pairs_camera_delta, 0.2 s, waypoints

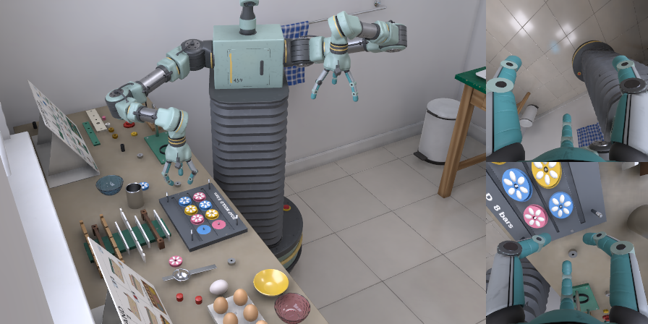R -223 58 1900, 1 83 56, -91 -22 35, 57, tips 0 -37 147, 32 18 146, -32 18 146. L 321 -248 1858, 1 82 57, -93 22 -30, 142, tips 0 82 147, 71 -41 147, -71 -41 147. Base. Camera 1200, -1 -83 -56

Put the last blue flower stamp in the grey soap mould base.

R: position x=-61 y=-22 z=+36 rotation rx=+0.5 ry=-4.7 rz=-2.9 grip=-1 thumb thumb_x=+0 thumb_y=+0 thumb_z=+0 index index_x=+1 index_y=+0 index_z=+0 middle middle_x=-1 middle_y=+0 middle_z=+0 | L: position x=+0 y=+0 z=+0 rotation rx=+0.1 ry=+0.0 rz=-0.1 | base forward=+0 left=+0 turn_left=+0.0
